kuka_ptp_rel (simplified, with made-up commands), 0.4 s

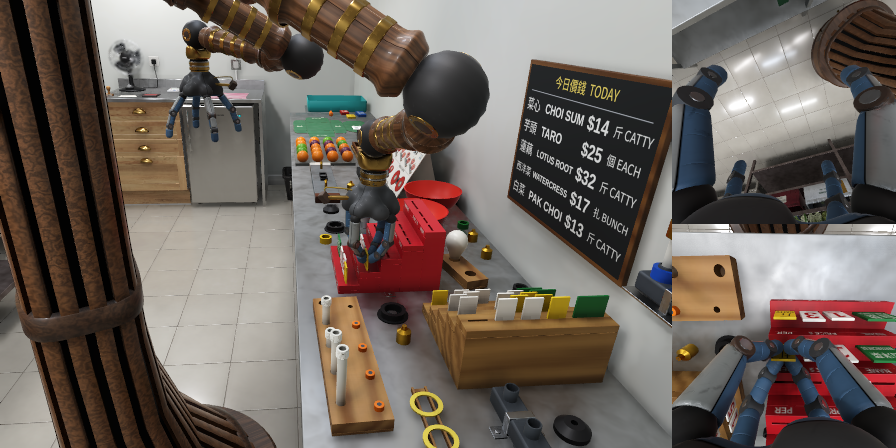R joints 53 64 -123 112 54 -73 50, 487 -172 93, -3 1 -100, 93 37 -3, 11, tips 0 -15 178, 14 -1 179, -1 16 178, -15 1 179. L joints -23 63 109 139 -58 -98 -28, 299 503 278, 0 0 -100, 0 -100 0, 195, tips 0 110 179, 110 0 179, 0 -110 179, -110 0 179. Torso joints 620. Base. Camera -86 -1006 602, 46 79 -39, 87 -50 2

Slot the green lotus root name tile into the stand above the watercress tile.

R: PTP_REL {A1 1.11, A2 2.36, A3 3.02, A4 3.95, A5 2.80, A6 -3.10, A7 1.95}
R: GRIP(37.8)
R: SET_thumb({thumb_x 0.0, thumb_y -11.7, thumb_z 1.1})
R: SET_index({index_x 12.7, index_y -0.2, index_z 0.6})
R: SET_middle({middle_x 0.3, middle_y 11.3, middle_z 1.6})
R: SET_ring({ring_x -11.7, ring_y -0.7, ring_z 0.7})
